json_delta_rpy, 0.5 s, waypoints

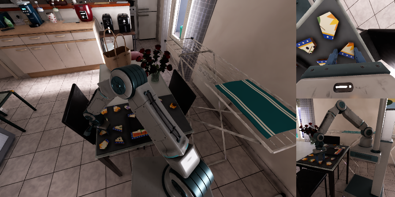R 360 429 782, 0 0 -100, 31 95 0, 52. Base. Camera 3 148 1490, 67 -3 -74, -4 -100 0

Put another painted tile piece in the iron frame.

{"arm": {"position": {"x": 10.3, "y": -20.0, "z": 42.8}, "rotation": {"roll": -0.1, "pitch": 0.4, "yaw": -25.5}, "grip": 0.43}}
